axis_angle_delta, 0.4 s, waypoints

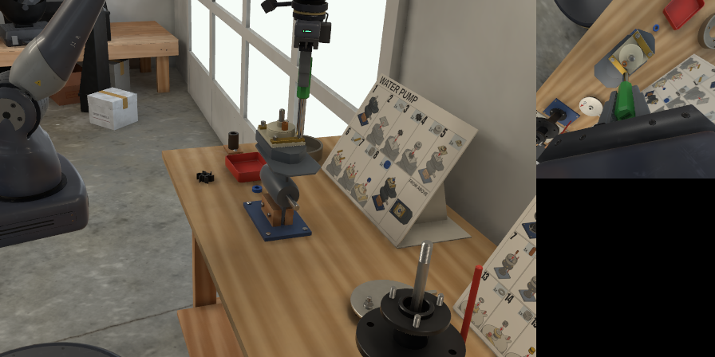R 585 -217 349, -1 0 -100, 59 81 -1, 25. Base. Camera -101 -1210 700, 47 77 -43, 86 -51 4

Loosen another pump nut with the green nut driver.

position: 0.0 0.0 0.2; rotation: -0.01 0.01 -1.00 48.8; gripper: 0.0
base: 0.0 0.0 0.0
